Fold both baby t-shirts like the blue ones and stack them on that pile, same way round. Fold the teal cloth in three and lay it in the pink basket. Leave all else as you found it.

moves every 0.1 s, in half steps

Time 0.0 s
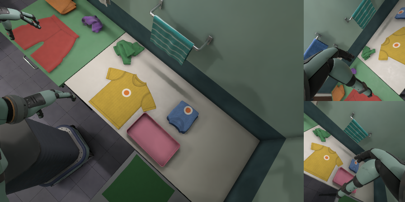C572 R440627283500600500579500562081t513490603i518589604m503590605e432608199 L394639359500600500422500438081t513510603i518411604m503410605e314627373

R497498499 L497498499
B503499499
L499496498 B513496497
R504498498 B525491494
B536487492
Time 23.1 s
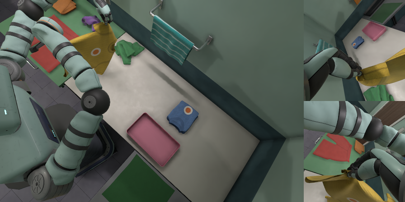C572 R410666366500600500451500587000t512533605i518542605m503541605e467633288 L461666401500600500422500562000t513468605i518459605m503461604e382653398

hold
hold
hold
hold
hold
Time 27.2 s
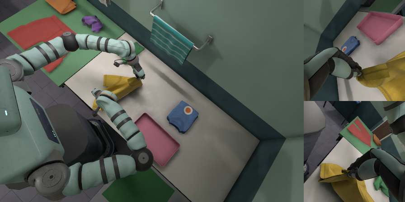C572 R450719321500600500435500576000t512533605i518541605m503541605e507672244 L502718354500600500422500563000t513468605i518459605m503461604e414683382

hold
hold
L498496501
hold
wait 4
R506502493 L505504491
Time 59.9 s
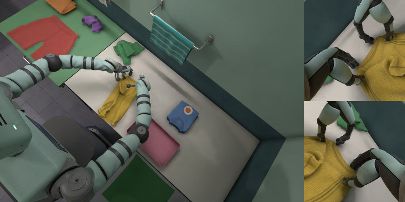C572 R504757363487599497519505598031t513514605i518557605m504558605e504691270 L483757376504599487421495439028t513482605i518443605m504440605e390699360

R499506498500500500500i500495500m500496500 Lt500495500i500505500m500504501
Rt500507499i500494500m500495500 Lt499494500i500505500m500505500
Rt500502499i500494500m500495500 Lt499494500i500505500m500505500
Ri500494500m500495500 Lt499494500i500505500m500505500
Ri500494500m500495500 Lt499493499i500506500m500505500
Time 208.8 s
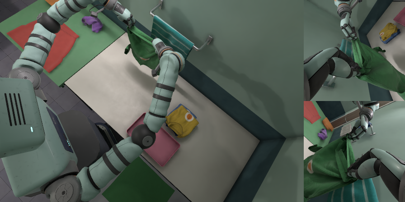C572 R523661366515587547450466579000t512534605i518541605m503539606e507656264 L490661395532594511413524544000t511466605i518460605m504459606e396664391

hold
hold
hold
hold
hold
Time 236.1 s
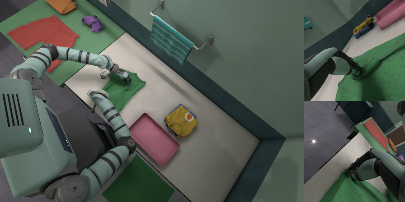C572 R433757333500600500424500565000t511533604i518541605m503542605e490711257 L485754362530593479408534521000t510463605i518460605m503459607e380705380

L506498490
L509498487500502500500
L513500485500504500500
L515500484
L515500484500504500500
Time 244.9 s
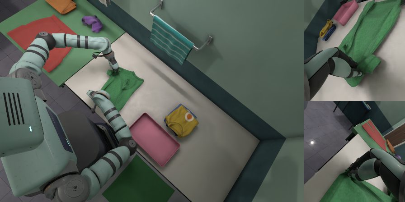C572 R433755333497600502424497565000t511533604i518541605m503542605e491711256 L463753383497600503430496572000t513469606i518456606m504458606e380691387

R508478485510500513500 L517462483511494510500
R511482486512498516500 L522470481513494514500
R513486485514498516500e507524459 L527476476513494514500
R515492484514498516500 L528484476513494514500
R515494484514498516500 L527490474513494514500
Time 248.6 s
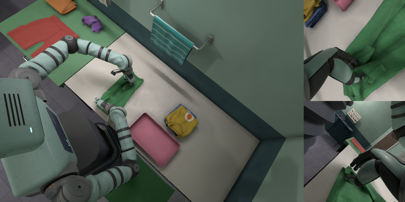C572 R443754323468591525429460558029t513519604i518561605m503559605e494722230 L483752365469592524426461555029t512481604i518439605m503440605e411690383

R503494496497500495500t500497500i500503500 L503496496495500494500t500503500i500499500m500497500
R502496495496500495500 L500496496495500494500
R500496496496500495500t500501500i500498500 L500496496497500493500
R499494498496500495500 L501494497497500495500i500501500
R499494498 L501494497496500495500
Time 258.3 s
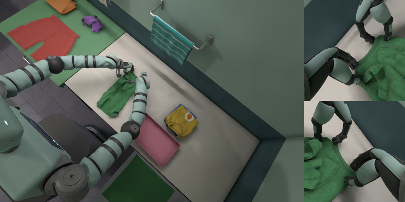C572 R507757369488599503529501596027t513518604i518558605m503557605e494696275 L486757383507599490418500443025t512480605i518442605m503443605e393700358

Rt500505500i500496500m500495500 Lt500495500i500504500m500505500
Ri500496500m500495500 Lt500495500i500504500m500505500
Rt500505500m500495500 Lt500495500i500504500m500505500
Rt500506500i500496500m500495500 Lt500494500i500504500m500505500
Ri500496500m500495500 Lt500493499i500505500m500505500
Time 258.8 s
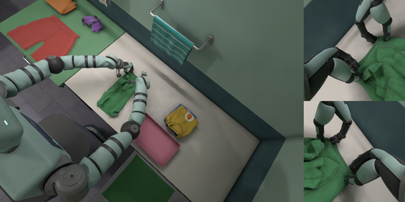C572 R507757369488599503529501596018t513521605i518552605m503550605e494696275 L486757383507599490418500443014t513476605i518448605m503450605e393700358

Rt499506500m500494500 Lt500493499i500505500m500505500
Rt499507499i500496500m500494499 Lt500493499i500505500m500505500
Rt499502499i500496500m501494499 Li500505500m500506500
Ri500496500m501494499 Lt499500500i500506500m500506500
Ri500495500m500494500 Li500506499m500506499
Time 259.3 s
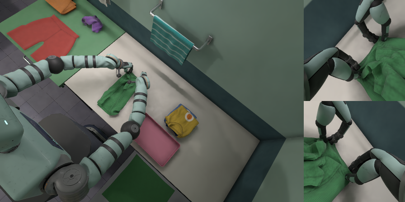C572 R507757369488599503529500596008t513525605i518547605m503544605e494696275 L486757383507599491418500443003t513470605i518454606m503456606e392700358

Ri500495500 Li500507498
Ri500495499 Lt500489497i499507497m501504498
R498504496i500495498 L497504499t502475490i498515493m501508495
Rt500510498i499494498m501495498 Lt504464481i497521488m502512492
Rt502524492i498487494m501491495 Lt505463479i497523487m502513492
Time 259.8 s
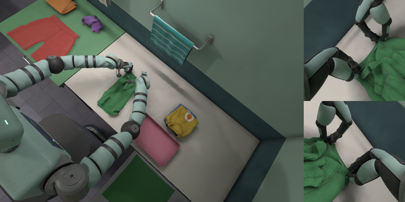C572 R507757369489599503529500596002t513525604i518539604m503539606e494697275 L486757383507599491418500443000t513470605i518458605m502461604e392700358

Rt504534483i497480488m502487491 Li497524486
Rt504535482i497479487m501487491
Rm500488492 Lt504463478m502511493
Li497525486
Rt504533482i497478487
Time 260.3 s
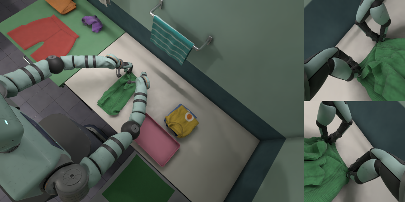C572 R507757369489599503529500596000t514529604i518538604m504536604e494697275 L486757383507599491418500443000t514470605i518458605m503462604e392700358

Rt504533482
Rt504534482i496478486 Lt505462478i497525485m502512493
Rt504534481
R498498496i496478486 L497500499
R495486494503500501500t504534481 L494486496499500498500
R492470488504500500500 L491470491501500497500
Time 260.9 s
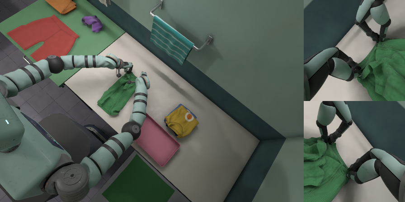C572 R507756369488599504529500596000t514530604i518538604m504535604e495697273 L486756383507599490418500443000t514470605i518459605m503463605e391700359

R486450480507500497500t504534481 L487450482504500494500
R481440474507498497500 L481440474506502493500
R478442468508498498500 L475442470506502493500
R475446465508498498500 L474448468506502493500
R474452464508498498500 L475452465503502492500e466492516
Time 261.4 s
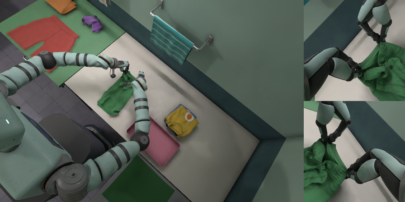C572 R503744363491599510528493596000t514530604i518538604m504535604e506696261 L481744378513599495418508443000t514470605i518459605m503463605e381699364

R473456462510498498500 L471456463503502492500
R469460457510498498500 L468460460506504493500
R465464454508498498500 L466464456506504493500
R465468454508498498500 L465468454505502491500
R464472453511498499500 L465472454505502491500
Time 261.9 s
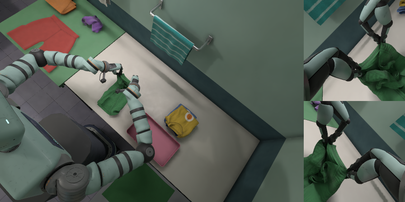C572 R495733352493598519526483595000t514530604i518538604m504535604e511698249 L474733367521598499418517446000t514470605i518459605m503463605e370700367

R464478451511498499500 L464478453506504493500
R463486449508498498500 L462486452506504493500
R462496447508496498500e504514456 L461498450505504491500
R463506449510496498500 L463508449503504492500
R464516451508498498500 L464516451504504494500
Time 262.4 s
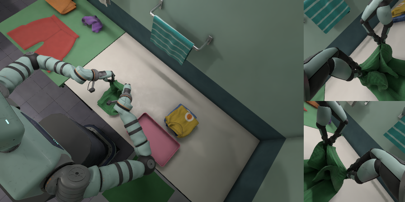C572 R484730337495595530523472593000t514530604i518538604m504535604e512703236 L463730352530595504418527450000t514470605i518458605m503463605e361706364

R464522453508498498500 L465522454504502494500
R465528454508498498500 L465526454504502494500e468528480
R465530454508498498500 L466530456504504494500e466526479
R467532454508498498500 L467532458503504492500e464530475
R469534457508498498500 L467534458505502491500e464530470
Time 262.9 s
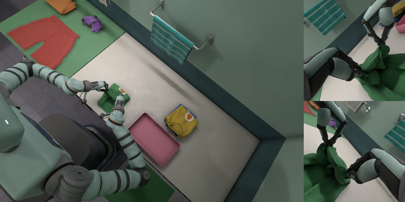C572 R475737326496593536521465591000t514530604i518538604m504535604e507712222 L455737342535593506418534453000t514470605i518458605m503463605e351714358

R470538459508498498500 L468538460506502493500
R471542461508498498500 L471542463504502494500
R471544463508498498500 L472544464503502492500
R476542467505498497500 L475542470504502494500
R483534477505498497500e480514472 L483534477503502496500
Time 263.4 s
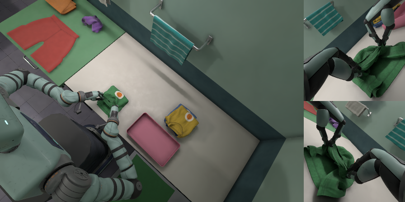C572 R468748315497590543519458589000t514530604i518538604m504535604e498720209 L447748331542590509420542456000t514470605i518458605m503463605e341722348

R489522485 L489522485501502497500
R497510493 L495510494
hold
hold
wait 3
R500498500 L499498498502500499500
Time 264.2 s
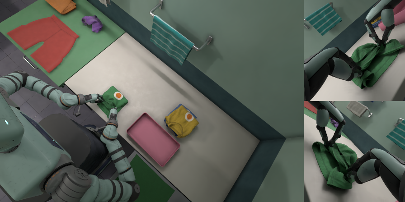C572 R466753313497589545518456588000t514530604i518538604m504535604e496721206 L445753329544589509421543457000t514470605i518458605m503463605e340723347

hold
hold
hold
hold
R496496497496500502500 L496496497497502504500
R495498494492498502500t503529486i497483490m501495496 L495496494494502507500t503467483i497520489m501507495
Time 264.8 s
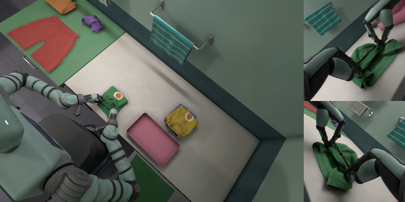C572 R466753313496590543518458589000t514530604i518538604m504535604e497721207 L445753328542590508420542458000t514470605i518458605m503463605e340723347

R494498492490498502500t501513495i499499498m500507500 L494498492495502509500t501485494i499502498m500495499
R494498492490498502500t499496500i500514501m500517501 L494498492495504509500t499504499i500489500m500484500e509488515
R494498492490498502500t499491501i500517501m499520502 L494498492495504509500t499509500i500485501
R494498492490498502500t500488501i500517500m500519501 L494498492496504511500t499513501i500486499m500483501
R493498490489498501500t500492501i500510500m500509501 L491498491496504511500t499509501i500492500m500491501
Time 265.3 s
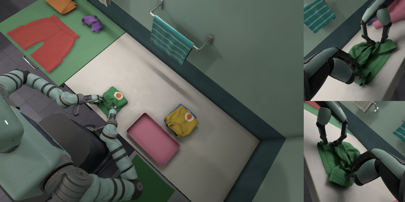C572 R464753311494593535518467593017t513524604i518554605m503554605e499719209 L443753326535594504415533459017t513475604i518445606m503447605e342721350

R491496491489496501500t500497500i500503500 L491496491495504509500t500503500i500498499m500496500
R491496491490496502500m500499500 L493496490495504509500i500501500
R491496491490498502500t500501500m500499500 L493498490497502508500m500501500
R490496489492498502500 L490498489497502508500
R490498487491498500500 L490498489495504509500
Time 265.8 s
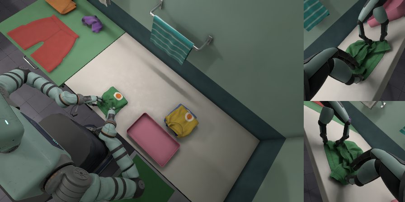C572 R462753307492596525515476596022t513522604i518557605m503557605e502717211 L441753323526596499411524460023t513478604i518443605m503443605e343720351

R490498487489498501500t501506499i500496499m500498499 L490498487495504509500
R490496487490498502500t501511497i500493498m500496499 L490498487496504511500
R490496487490498502500t501512497i500493498 L490496487496504511500
R490498487490498502500t500507498 L490496487495504509500
R494498492494498501500t499491502i500505502m500503501 L494498492498502505500
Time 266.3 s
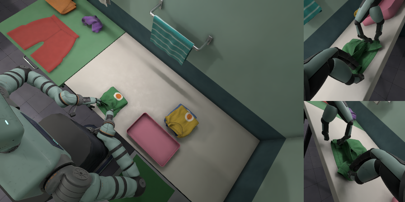C572 R460753304490598516514485598006t514533601i518550603m503553604e503716213 L438753320518598494408515463022t513478604i518443605m503443605e344719352

Rt499489503 L496498497
hold
hold
Ri500501500
R498494496t500497500i500503500m500502500 L497496499t500503500i500497500m500497500
R498484490499496498500t500496500i500504500m500504500 L490484498500504500500t500504500i500496500m500496500
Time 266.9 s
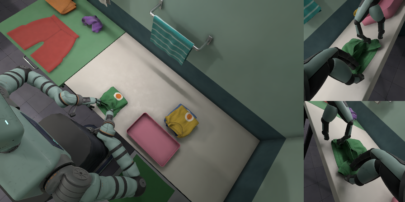C572 R460753304490598515513486598022t513522604i518556605m503557605e503716213 L438753320517598494408514463022t513478604i518443605m503443605e344719352

R499472485498492496500t500496500i500504500 L484470499503508501500
R510458489498486496500e537454504 L485456511504514503500
R522448496497478495500 L490448525504520505500
R532450507497476495500 L498452538505524506500
R536458516495476494500 L506458546505526506500
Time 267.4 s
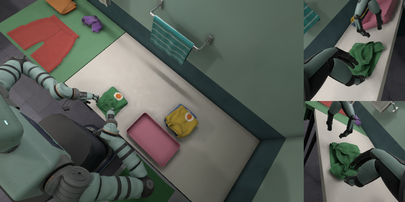C572 R464742302492599512497488599030t512518604i518561605m503560605e513703214 L435742325513599495403512478030t513482604i518440605m503440605e344707362

R535472523497474493500 L513472547506526504500
R534486526499474494500 L517486545505526502500
R536494530502476495500 L521494545505526502500
R535496532502476495500 L525496544506526499500e515454522
R529496528502482495500 L521496534505520497500
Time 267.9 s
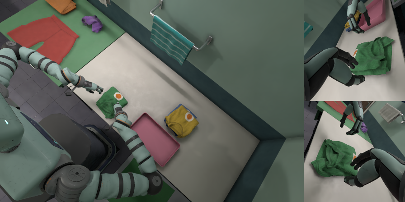C572 R474739310496599510473490596030t512518604i518561605m503560605e519690220 L440739338510599498401510504030t513482604i518440605m503440605e346691371

R519498522501488497500 L516496524504512498500
R509498509 L507498510502506499500
R501496502
hold
L499496498
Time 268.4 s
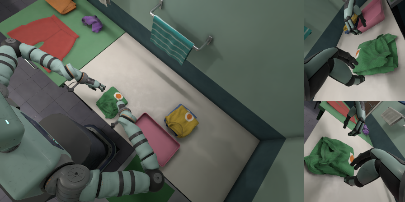C572 R477739313496599510468490594030t512518604i518561605m503560605e520688223 L442739342511599499401511510030t513482604i518440605m503440605e347688372

Rt500497500i500502500m500503500 L501498497500502500500t500503500i500497500m500497500
R491506500t500495500i500505500m500505500 L506504493500506500500t500505500i500495500m500495500
R484514503 L510514489500510500500
R478524506 L517524485500514500500
R477530507 L520532482500518500500
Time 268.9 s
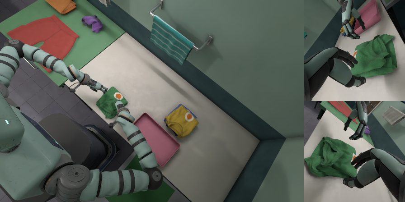C572 R474742314496599510468490594039t512514604i518565605m503565605e519691224 L445742340510599498402511517039t513486604i518435605m503435605e350690372

R481536507 L515536484500516500500
R485540505 L510540489500512500500
R488542503 L507542492
R494542501 L504540494500504500500
R497534499 L500532496
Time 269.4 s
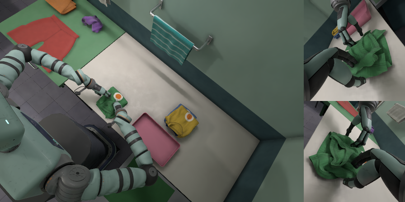C572 R471753316496599510468490594039t512513604i518566605m503565605e515700226 L448753337510599497404510526040t513487604i518435605m503435605e355696370

R497522499 L499522498
R499510498
L497506499m500499501
hold
Rm501501501 L498506501501500502500m501499501
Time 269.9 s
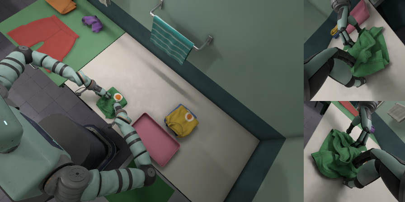C572 R471757316496599511468488594040t512513604i518566605m503565605e514702226 L448757337511599497404511527040t513487604i518435605m503435604e355698369

hold
Rt500504500i500497500m500498501 Lt500497500i500502500m500501501
R500506500499500498500t500505500i500495500m500496500 L499506498t500495500i500505500m500504501
R498506501500500500500m500496500 L499506498500500500500
R500506500500500500500t500504500i500495500m500495500 L499506498499500498500t500496500m500504501
R500506500500500500500t500504500i500495500 L499506498t500496500i500505500m500504501
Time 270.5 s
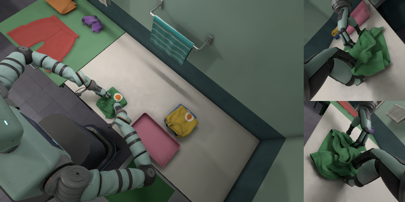C572 R471757317496599513468487594031t512518604i518563605m503562605e513702226 L449757337513599497405514527032t513482604i518438605m503438605e354698369

R499506498500500500500t500504500m500496501 L499506498500500500500m500504501
R499506498500500500500t500504500i500495500m500496500 Lt500496500i500505500m500504500
R499506498500500500500t500504500i500495500m500496500 L499506498497500499500t500496500i500505500m500499500
R499506498500500500500t500504500i500495500m500495500 Li500505500
R499506498502500499500t500504500i500494500 L498506501500498500500t500496500i500505500
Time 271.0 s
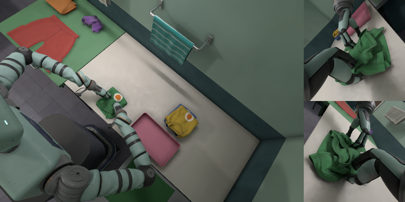C572 R470757317495599515468484593022t513524605i518559606m503558605e513703225 L450757337516599496405516527024t513477604i518441606m503440604e354699368

R497506499503500501500t500504500i500494500m500495500 L499504498500500500500i500506500
Rt500504500i500493500m500495500 L501504497499500498500t499496500i500502499
R500506500500500500500t500505500i500493499m500495500 Lt499496500
R500506500500500500500t500505500i500498499m500495500 L500506500499500498500t500496500
R500506500500500500500t500505500m500495500 Lt500495500
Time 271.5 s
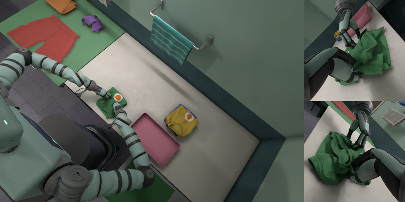C572 R470756318494598518468481593014t512528605i518555606m503554605e512704224 L450757336518598495406519527019t513473605i518442605m503441604e353700368

R499506498500500500500t500506500m501500500 Lt500495500i500499501
R501506497t501507499 Lt500495500
Rt501508499i500501500 Lt500495499i500499500
Rt501508499 Lt500495500
Lt500495500
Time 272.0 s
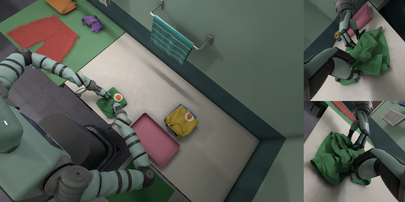C572 R470757318494598519468480593009t512534605i518557605m504555605e512705224 L450757336519598495406520527014t513467605i518442605m503440604e353700368

Rt500507499i500501500m499500500
Rt501511496i500495499m500497499 Lt500494499
Rt503524488i499486495m500492497 Lt500492499
Rt506533478i499478491m501487495 Lt502482493i500510498m500503500
Rt506532479i499477491 Lt504471484i499519494m501508498
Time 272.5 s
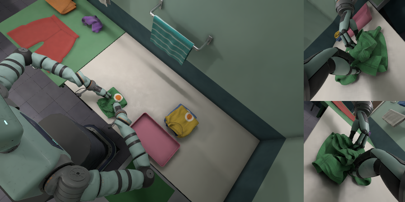C572 R470757318494598519468480593002t512540603i518555604m504555604e512705224 L450757336519598495406520527005t513459604i518442605m503440604e353700368

Lt505465478i499525491m501513497
Ri497479492 L499504498
Ri495481492
hold
hold
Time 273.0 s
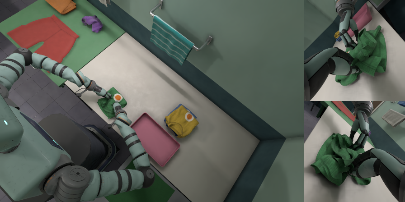C572 R470757318494598519468480593002t512539604i520553604m504555604e512705224 L450757336519598495406520527003t513458604i517443605m504443604e353700368

hold
R499494498500500500500 L497492499500500500500
R498480496501500502500 L497480499499500498500
R497466499503500501500 L499466498498500496500
R497454499505500502500 L499454498498500496500
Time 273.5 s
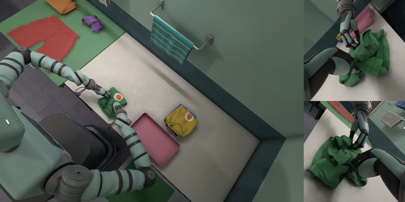C572 R470752318493598520468478592002t513539604i521552604m504555605e513703223 L450752336521598494406522527003t513458604i517444605m504443604e352699368

R499450498505500502500 L499450498499500494500
R502450499504500500500 L500448500
R501450502505500502500 L501450502498500496500
R502450504 L502452504497500495500
R504452503503500501500 L504452503
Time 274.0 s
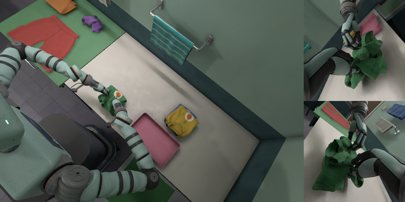C572 R471738319491597525469474591002t513539604i521552604m504555605e516697222 L451738337525596493407526527003t513458604i517444605m504443604e350692371

R506452504504500500500 L504452505498500496500
R507452506505500502500 L505452506498500496500
R505454506 L505454506
R504464505 L504462505499500498500
R504474503 L504474503
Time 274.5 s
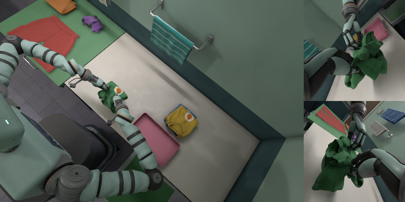C572 R472727321491596527469471591002t513539604i521552604m504555605e519690223 L453727339528596492408529526003t513458604i517444605m504443604e351685374

R501484502503498501500 L501486502
hold
R499498498500500500500
hold
hold
hold
L499498498
hold
L499498498
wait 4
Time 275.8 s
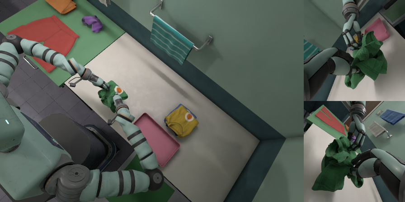C572 R473726321490596528469471590002t513539604i521552604m504555605e520689223 L453727339528596492408529526003t513458604i517444605m504443604e351684374

B502498495
B509491482
B517481465
B524472451
B528468442
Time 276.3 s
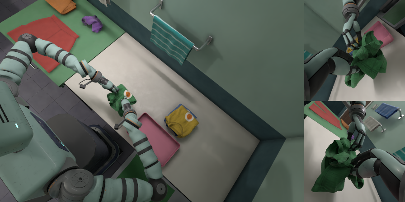C572 R484726315493596528475471593002t513539604i521552604m504555605e527689211 L466726335528596489410529533003t513458604i517444605m504443604e374684377

B529467440
B527470444
L488494499501500497500 B521476456
B513485472
hold
